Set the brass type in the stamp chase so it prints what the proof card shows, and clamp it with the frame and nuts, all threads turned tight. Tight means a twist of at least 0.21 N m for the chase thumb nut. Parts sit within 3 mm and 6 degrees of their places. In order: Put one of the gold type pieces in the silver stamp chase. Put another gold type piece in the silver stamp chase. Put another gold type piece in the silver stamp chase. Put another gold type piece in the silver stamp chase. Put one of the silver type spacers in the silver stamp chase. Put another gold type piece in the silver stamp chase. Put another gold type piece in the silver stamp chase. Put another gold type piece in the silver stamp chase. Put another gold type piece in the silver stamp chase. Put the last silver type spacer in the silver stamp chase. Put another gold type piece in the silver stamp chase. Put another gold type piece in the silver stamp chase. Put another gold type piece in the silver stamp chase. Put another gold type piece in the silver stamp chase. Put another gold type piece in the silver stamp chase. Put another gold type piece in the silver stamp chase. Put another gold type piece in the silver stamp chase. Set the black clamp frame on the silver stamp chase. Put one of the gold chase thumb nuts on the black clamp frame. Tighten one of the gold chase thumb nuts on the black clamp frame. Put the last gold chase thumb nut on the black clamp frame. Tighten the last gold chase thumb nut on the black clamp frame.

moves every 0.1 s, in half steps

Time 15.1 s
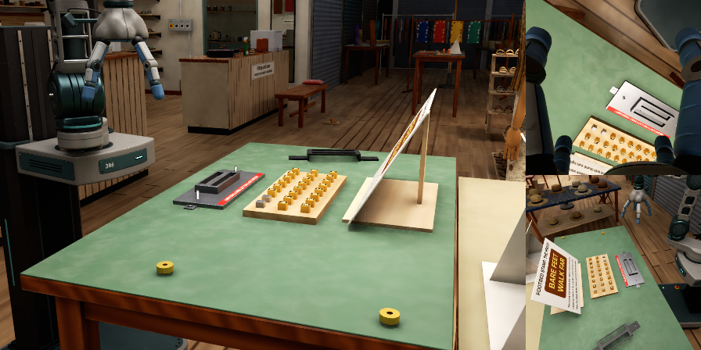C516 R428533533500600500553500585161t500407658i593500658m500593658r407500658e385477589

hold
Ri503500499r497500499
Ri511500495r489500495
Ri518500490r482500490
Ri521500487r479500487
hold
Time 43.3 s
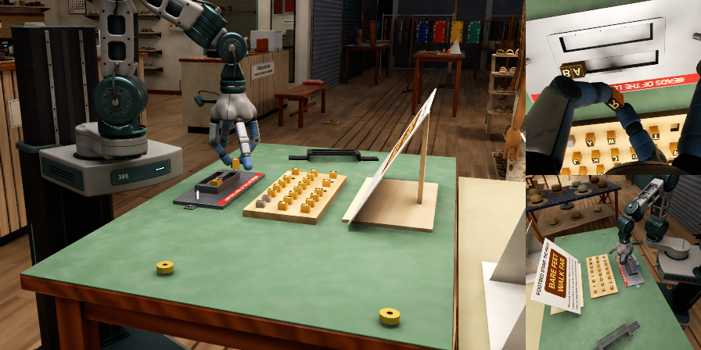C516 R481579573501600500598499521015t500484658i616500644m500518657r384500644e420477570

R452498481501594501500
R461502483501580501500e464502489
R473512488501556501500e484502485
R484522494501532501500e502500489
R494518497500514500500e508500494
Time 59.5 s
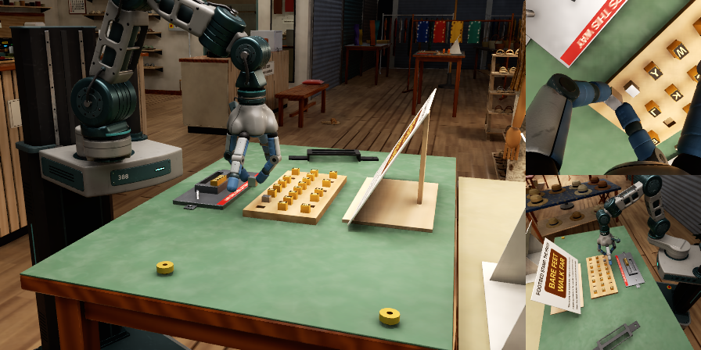C516 R493581542501600503594500466015t500483657i617500644m500517657r383500644e431482559

R455496594
R452496597
R452498594
R453498590
R461498578
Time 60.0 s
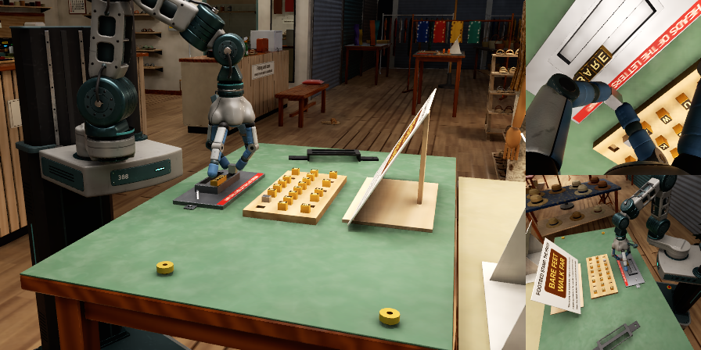C516 R480580567501600502594499467015t500483657i616500645m500517657r384500645e418478567

R470502562
R479512541
R488520522
R498516509
R500506503
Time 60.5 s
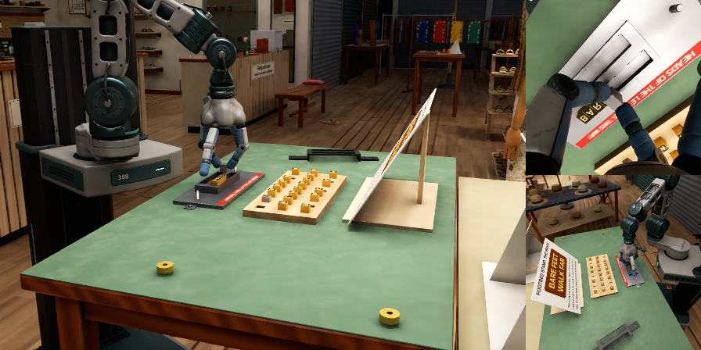C516 R476583576501600503594500467015t500483657i616500645m500517657r384500645e416477568

hold
hold
R500512500
R500522500
R500524500
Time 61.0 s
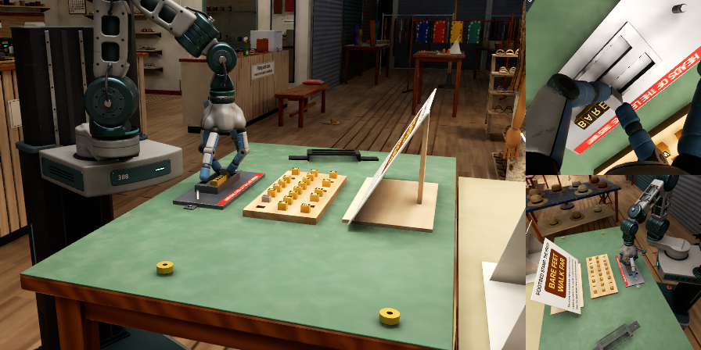C516 R476585577501600503594500467015t500483657i616500645m500517657r384500645e417477568

R500518497
R498510496
R498502496
hold
hold
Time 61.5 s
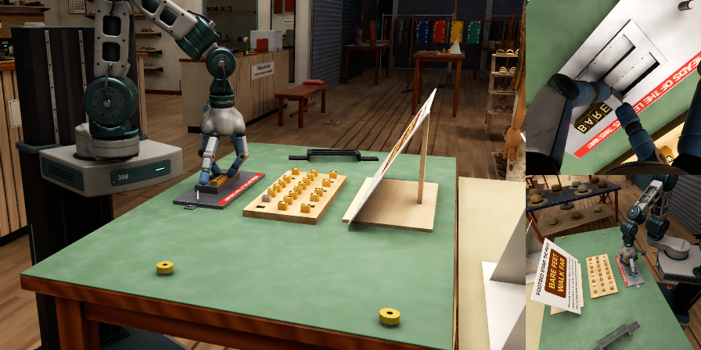C516 R475588576501600503594500467015t500483657i616500645m500517657r384500645e419477568

hold
R501504499
R500506497
hold
hold
